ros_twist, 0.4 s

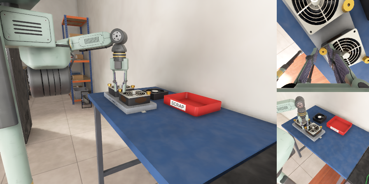R 553 65 90, 0 0 -100, 68 -74 0, 29. Base. Camera 95 -542 255, 68 70 -24, 72 -69 1

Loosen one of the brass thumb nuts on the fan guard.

twist: {linear: {x: 0.002, y: 0.001, z: 0.000}, angular: {x: -0.01, y: 0.00, z: -2.24}}
gripper: {position: 0.029}
cmd_vel: {linear: {x: 0.000, y: 0.000}, angular: {z: 0.000}}
